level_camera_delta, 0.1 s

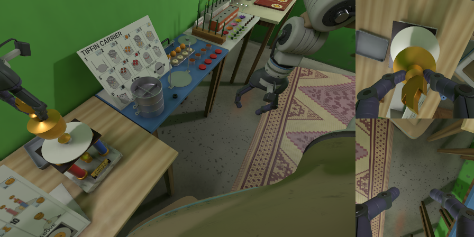R 234 404 337, -9 100 2, -91 -9 40, 45, tips 0 -31 146, 0 31 147. L -340 303 236, 0 100 0, 95 0 -31, 21, tips 0 19 145, 0 -19 146. Base. Camera 624, 0 81 59, 100 0 0

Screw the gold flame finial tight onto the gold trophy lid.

R500500500500500500501t500500500i500500500 L500499500500499500498t500501500i500499500 B500500500
